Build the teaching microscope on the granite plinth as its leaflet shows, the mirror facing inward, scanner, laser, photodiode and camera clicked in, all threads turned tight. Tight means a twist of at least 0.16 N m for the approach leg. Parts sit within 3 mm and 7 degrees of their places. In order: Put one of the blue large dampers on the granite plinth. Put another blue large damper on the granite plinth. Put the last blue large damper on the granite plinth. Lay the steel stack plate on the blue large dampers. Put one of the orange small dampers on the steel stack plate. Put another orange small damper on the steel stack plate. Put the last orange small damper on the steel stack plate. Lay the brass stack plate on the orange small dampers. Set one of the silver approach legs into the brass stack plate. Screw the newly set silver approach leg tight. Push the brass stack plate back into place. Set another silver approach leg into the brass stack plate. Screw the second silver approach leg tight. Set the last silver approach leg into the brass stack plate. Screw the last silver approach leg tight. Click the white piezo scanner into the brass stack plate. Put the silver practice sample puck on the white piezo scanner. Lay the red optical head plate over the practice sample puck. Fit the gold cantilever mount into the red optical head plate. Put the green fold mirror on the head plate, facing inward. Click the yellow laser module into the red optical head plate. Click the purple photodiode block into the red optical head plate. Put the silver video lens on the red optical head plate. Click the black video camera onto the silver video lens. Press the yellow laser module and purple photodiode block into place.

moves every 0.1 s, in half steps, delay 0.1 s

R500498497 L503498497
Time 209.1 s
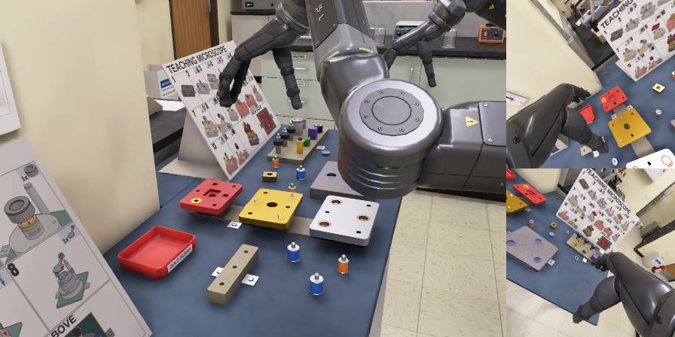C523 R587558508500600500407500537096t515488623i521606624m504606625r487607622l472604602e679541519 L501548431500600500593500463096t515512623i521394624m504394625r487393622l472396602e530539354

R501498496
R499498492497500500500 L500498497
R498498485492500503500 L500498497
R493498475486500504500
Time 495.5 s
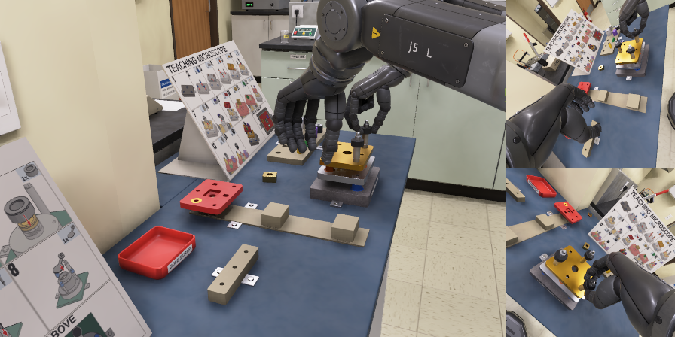C523 R558578479500600500402500519016t510531624i524560625m506563625r490543555l478542551e611519548 L520559402500600500538500407036t515479624i521428625m504428625r488427622l473425609e570523316

R503498500500524500500t517532486i497486495m499481491
R503498500500524500500
R502498501500524500500
Rt518533485i497486494m498481490
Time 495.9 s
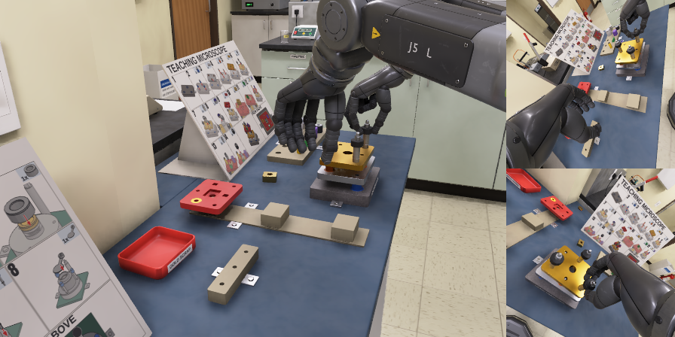C523 R558578479500600500406500535016t510531624i524559625m507563625r490543555l478542551e608518545 L520559402500600500538500407036t515479624i521428625m504428625r488427622l473425609e570523316

hold
R502498501
Rt519533484m500482491
Rt515526490i497490496m501487494
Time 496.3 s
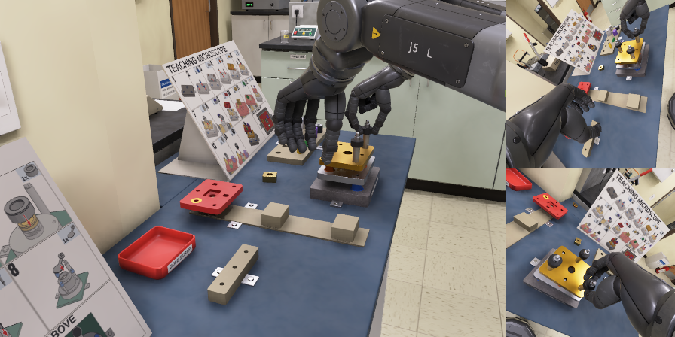C523 R558578479500600500408500540015t511531624i525559625m504562625r490543555l478542551e607518543 L520559402500600500538500407036t515479624i521428625m504428625r488427622l473425609e570523316

Rt505509498i499496499m501495498
R502498501500498500500t499499500i500501500m500501500
Rt500499500i500501500m499501500
R502498501t500499500i500502500m499502500
Rt501498500i500502500m499502500
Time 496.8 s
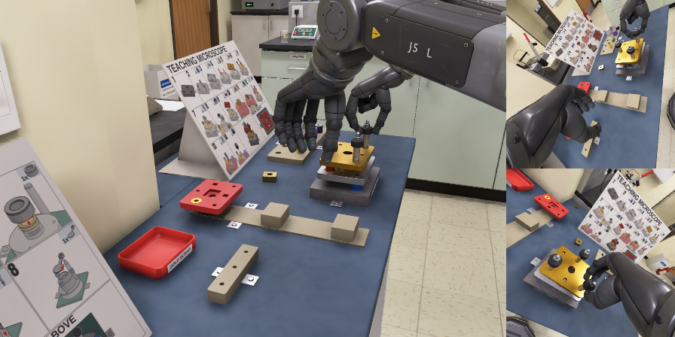C523 R558577479500600500408500538019t509528624i525561625m505564625r490543555l478542551e607518544 L520559402500600500538500407036t515479624i521428625m504428625r488427622l473425609e570523316

Rt502495500i500506500m500505500r500499502l500499501
Rt504489500i499512500m501511500
Rt504488500i499515500m502513500r500499505l501498505
Rm502509500r500499504l501499504
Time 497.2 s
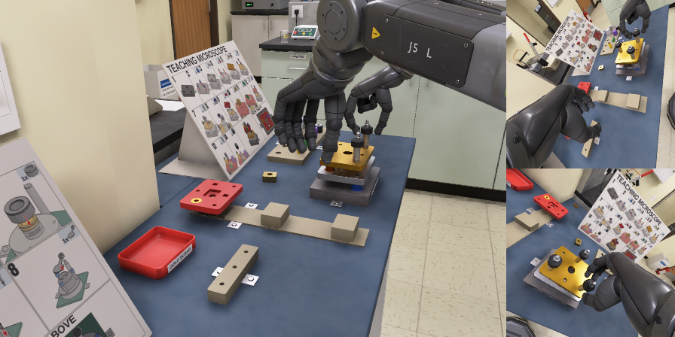C523 R558577479500600500408500539035t512521624i525570625m505572625r490542557l478541552e607518544 L520559402500600500538500407036t515479624i521428625m504428625r488427622l473425609e570523316

Rt502496500r500499506l501498504
Rr500499505l500499505
R502494501r500499505
R501476508500498500500r500500502e511480502
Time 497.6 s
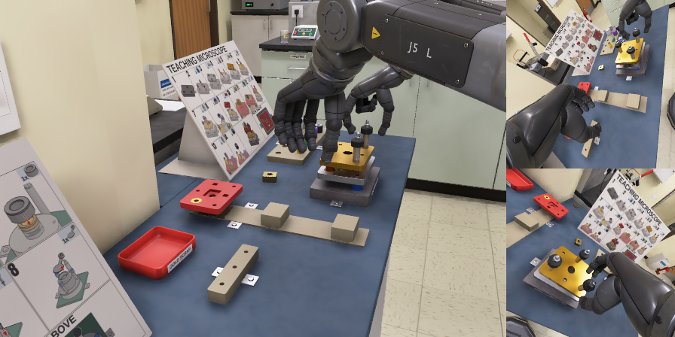C523 R558577479500600500408500539049t515515624i524578625m506579625r490540564l478538558e607518544 L520559402500600500538500407036t515479624i521428625m504428625r488427622l473425609e570523316

R494460522500494500500r500500501e527480515
R482468554500486500500e551496539
R472490584500476500500i499500500
R464508602499470502500
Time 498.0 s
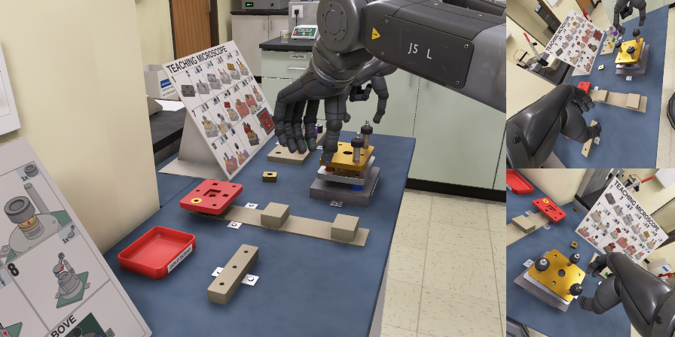C523 R555572486500600500405500532049t515515624i524578625m506579625r490540566l478539559e612515548 L520559402500600500538500407036t515479624i521428625m504428625r488427622l473425609e570524316

R464522602499470502500
R464526602500470500500
R464526599502470501500
R463526600502470501500
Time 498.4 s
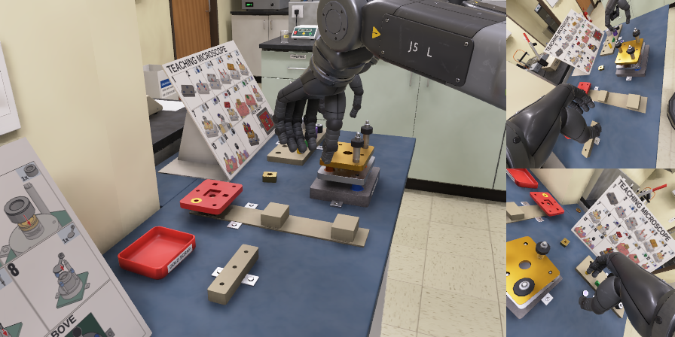C523 R547576508501600500400501510049t515515624i523578625m506579625r490540566l478539559e628523559 L520559402500600500538500407036t515479624i521428625m504428625r488427622l473425609e570523316

R464524602499472502500e532524515
R464524602499472502500e519518509
R464526602502470501500
R464526599502470501500
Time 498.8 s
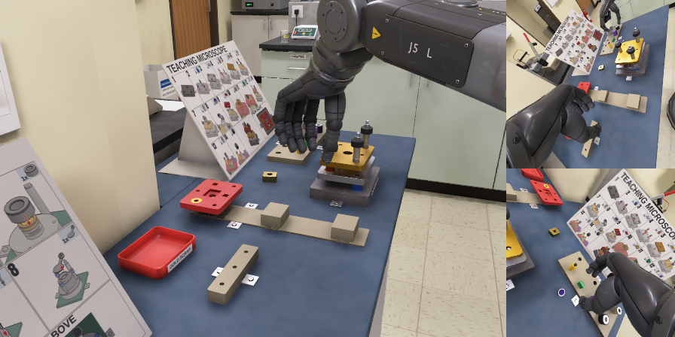C523 R538582529501600499401501489049t515515624i523578625m506579625r490540566l478539559e635529562 L520559402500600500538500407036t515479624i521428625m504428625r488427622l473425609e570524316

R464524596502470501500
R468520589500472503500
R474518575500478503500
R482514554502484501500
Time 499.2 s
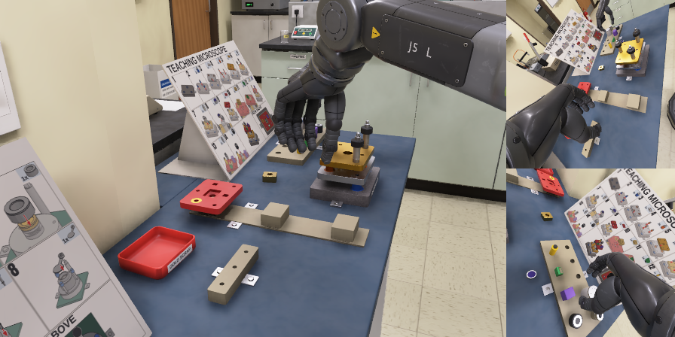C523 R531587549500600499405500469049t515515624i523578625m506579625r490540566l478539559e631535561 L520559402500600500538500407036t515479624i521428625m504428625r488427622l473425609e570524316

R488508535503490500500
R495502517502494501500
hold
hold
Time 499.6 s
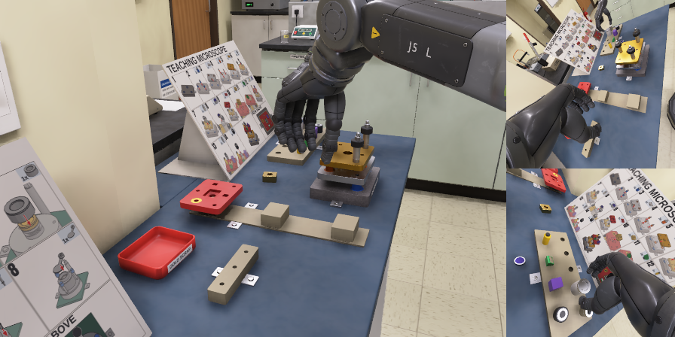C523 R528589555500600500408500462049t515515624i523578625m506579625r490540566l478539559e626538559 L520559402500600500538500407036t515479624i521428625m504428625r488427622l473425609e570524316

hold
hold
R500496500
hold
R501496498
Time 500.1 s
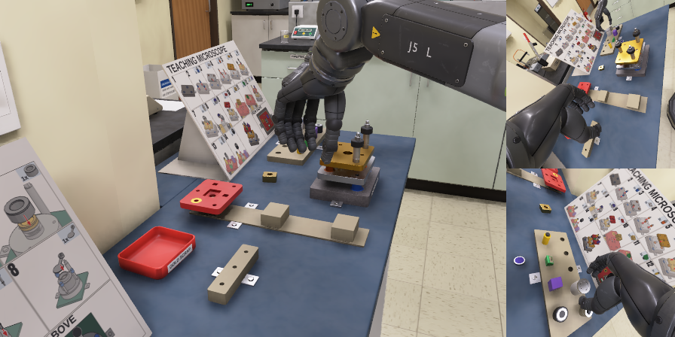C523 R528589555500600500407500462049t515515624i523578625m506579625r490540566l478539559e626539559 L520559402500600500538500407036t515479624i521428625m504428625r488427622l473425609e570524316

hold
hold
R500516500
R500534500
R501536498501500498500
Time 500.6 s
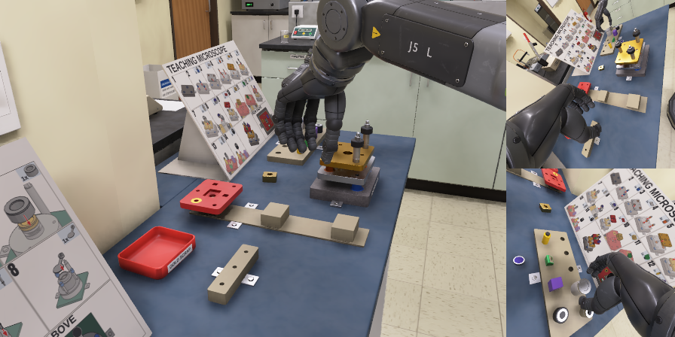C523 R528592555500600500407500462049t515515624i523578625m506579625r490540566l478539559e626539559 L520559402500600500538500407036t515479624i521428625m504428625r488427622l473425609e570524316

R503522500
R503508500
hold
hold
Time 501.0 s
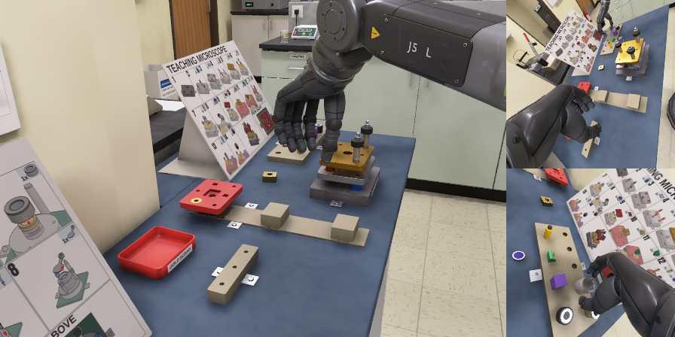C523 R528596555500600500407500462049t515515624i523578625m506579625r490540566l478539559e626542559 L520559402500600500538500407036t515479624i521428625m504428625r488427622l473425609e570524316

hold
R503500500t500505500i500496500m500495500
hold
R503500500t500505500i500496500m500495500
Rt500504500i500496500m500495500
Rt500503500i500496500m500495500
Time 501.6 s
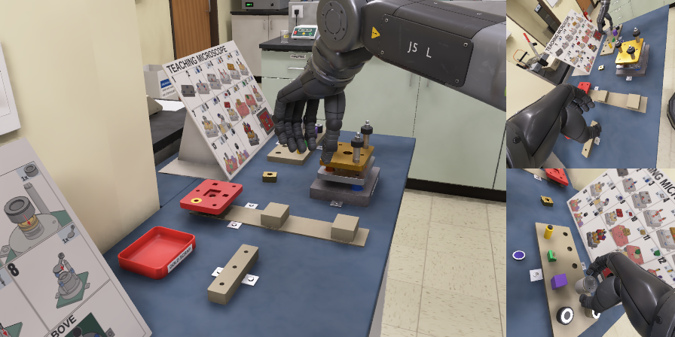C523 R528596555500600500407500462040t515519624i523574625m506574625r490540566l478539559e626542559 L520559402500600500538500407036t515479624i521428625m504428625r488427622l473425609e570524316

R500498500t500503500i500496500m500495500
Rt500503500i500496500m500495500
Rt500504500i500496500m500495500
Rm500499500
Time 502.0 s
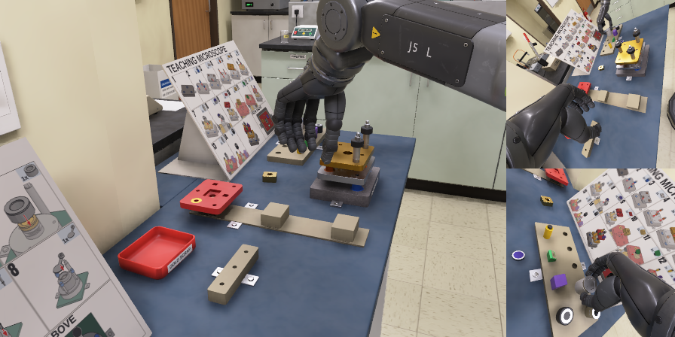C523 R528596555500600500407500462031t515523624i523569625m506568626r490540566l478539559e626542559 L520559402500600500538500407036t515479624i521428625m504428625r488427622l473425609e570524316

R503496500t500499500i500496500m500501499e500492500
R503484500t500503500i500499500m500497499
R504468495t501509498i500497499m500493498r500500498l501501498
R507448480499496502500t501513497r500500497
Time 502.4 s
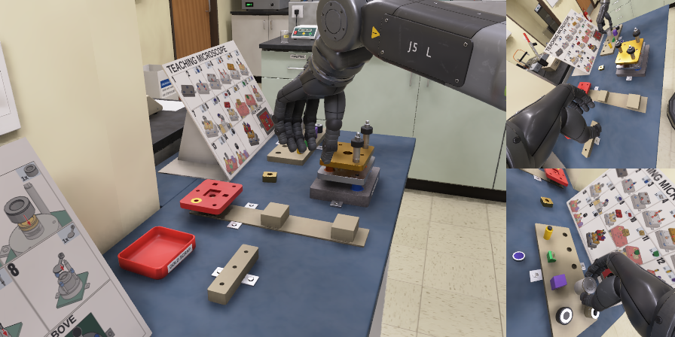C523 R528595555500600500407500462030t515522625i524567625m506568625r490540566l478539559e626540559 L520559402500600500538500407036t515479624i521428625m504428625r488427622l473425609e570523316

R511438460500492500500i500497499l501501497
R517436432500488500500t500512498i499496500m499493498r500500497
R522444411500484500500t500513497i499494499m499491497r500500497l500500498e510470504
R523450401500482500500t500514497m500490497l500500498e504472501
